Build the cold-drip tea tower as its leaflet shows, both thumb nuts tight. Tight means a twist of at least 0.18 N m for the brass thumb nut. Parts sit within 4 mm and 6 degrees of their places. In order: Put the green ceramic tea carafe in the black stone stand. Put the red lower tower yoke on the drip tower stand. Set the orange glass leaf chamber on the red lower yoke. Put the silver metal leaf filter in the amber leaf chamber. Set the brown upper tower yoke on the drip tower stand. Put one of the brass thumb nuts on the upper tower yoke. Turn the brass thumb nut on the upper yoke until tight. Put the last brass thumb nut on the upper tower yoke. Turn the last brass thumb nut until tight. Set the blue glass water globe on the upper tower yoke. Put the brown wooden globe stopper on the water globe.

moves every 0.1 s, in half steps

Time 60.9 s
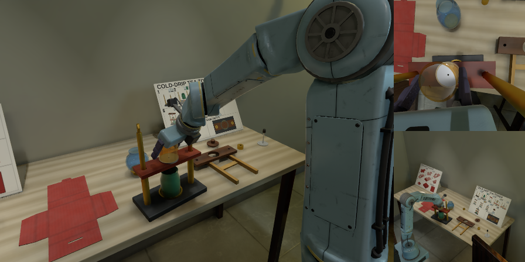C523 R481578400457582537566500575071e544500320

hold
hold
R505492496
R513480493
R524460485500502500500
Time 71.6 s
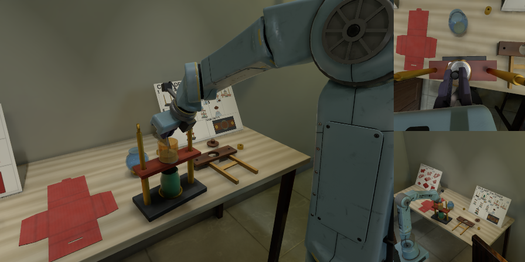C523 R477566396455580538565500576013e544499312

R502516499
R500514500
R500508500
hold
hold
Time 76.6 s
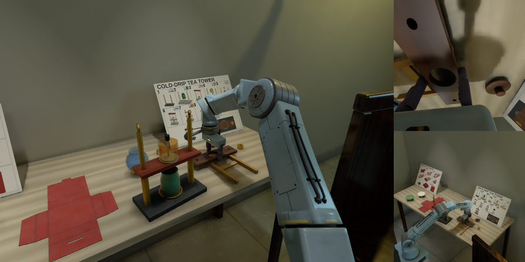C523 R510615454500600500445500583061e545538385

hold
R500500500500500500460
R500500500500500500460
R500500500500500500490
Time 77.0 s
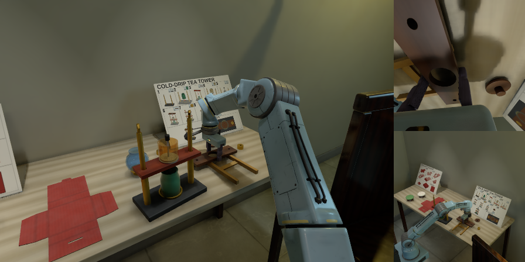C523 R510615454500600500445500583057e545538385

R500500500500500500490
R500500500500500500490
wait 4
R500486500
R500466500
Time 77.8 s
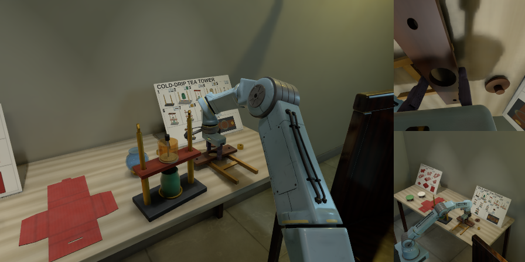C523 R510613454500600500445500583057e545538384

R503436498e505480484
R508412497e506474478
R509396496
R509392496500498500500
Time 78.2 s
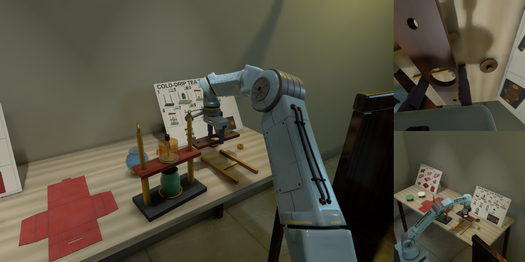C523 R512593453500600500444500583057e545532380

R512390496
R511390495500498500500
R509392491
R505394484500498500500
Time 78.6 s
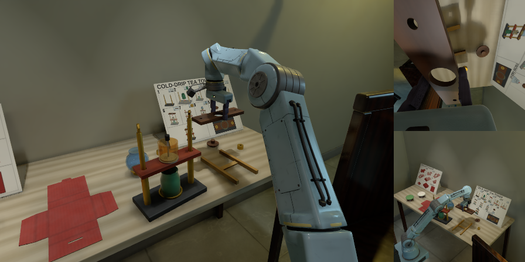C523 R514568452500600500443500582057e542528376

R500396470
R491404457500498500500
R483418439500496500500e495464459
R472434421e504452440
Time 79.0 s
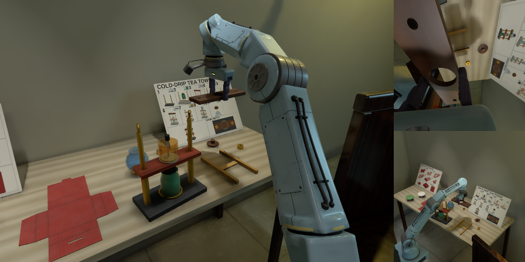C523 R512551443500600500442500581057e540522369

R465456407497498500500e508442425
R458476402497498500500e506442416
R456490398e505448412
R456496398500498500500
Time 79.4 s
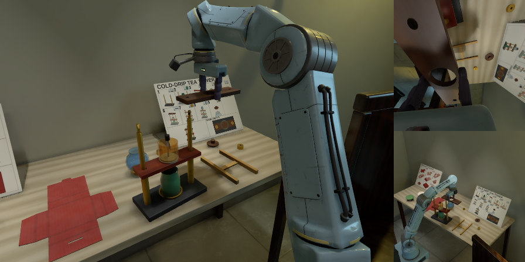C523 R504544422500600500441500581057e541510351

R456496398
R456494398498498501500
R456488398
R457482400499498498500
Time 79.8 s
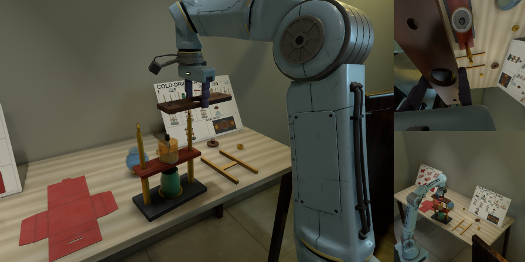C523 R493542396500600500440500580057e541503333

R455478404499496498500
R451482415
R443512455498498501500
R440544496498498501500
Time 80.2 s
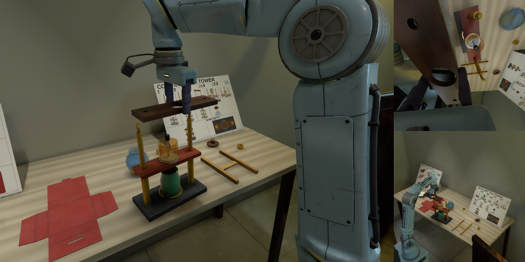C523 R483541382500600500438500579057e540501324

R452548515
R472528513500498500500
R490512510
R498504504
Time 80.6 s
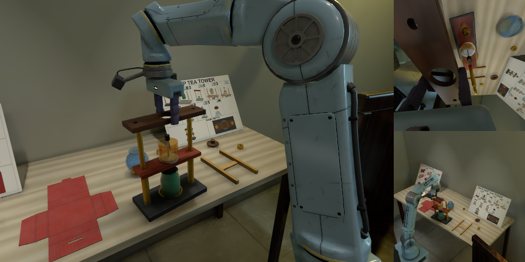C523 R476548385500600499437501578057e537503331

hold
hold
R498500511
R495502524
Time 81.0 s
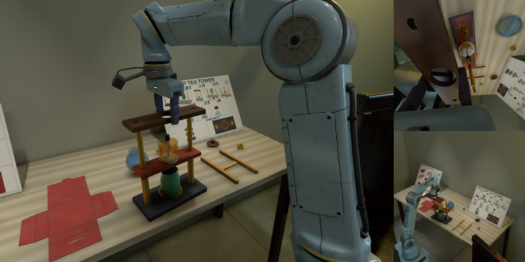C523 R476548386500600499437501578057e536503331

R491504541
R489504553502498499500
R489506553e488520551
R492506540
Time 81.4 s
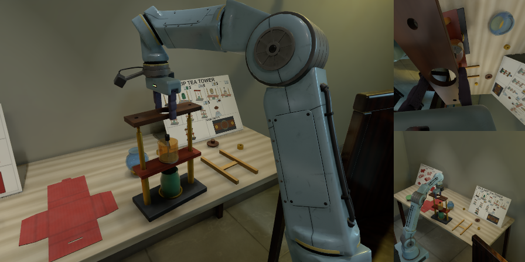C523 R473549396501600499437501577057e533506341

R496510525
R497514510
R500514503
R501512502
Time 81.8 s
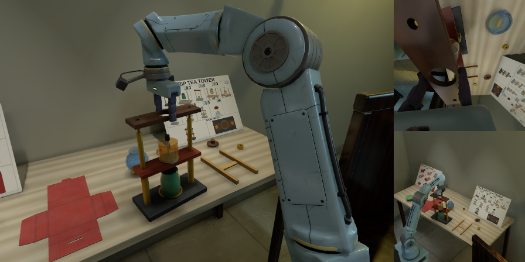C523 R473552399500600500437501577057e533508344

hold
hold
hold
R499502498
R499506498
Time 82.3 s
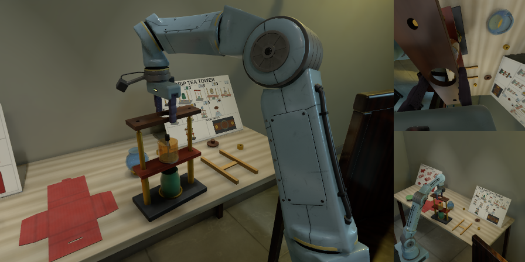C523 R473553399501600500437501577057e533508344

R500508500
R502508499
R500506497
R499504498
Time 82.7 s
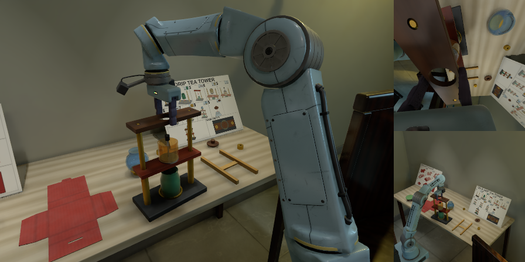C523 R473554399501600500437500577057e533508344

R498504501
R497504502
hold
R501502502
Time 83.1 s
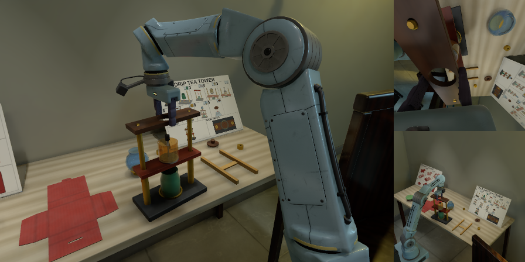C523 R472555399501600500437501577057e533508344

R503502500
R502504499
R500506497
R500508500
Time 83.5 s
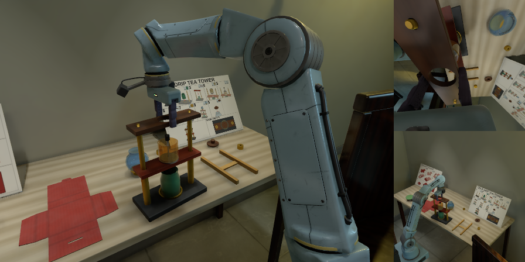C523 R473556399500600500437501577057e533508344

R500508500
R500510500
R500506500
hold
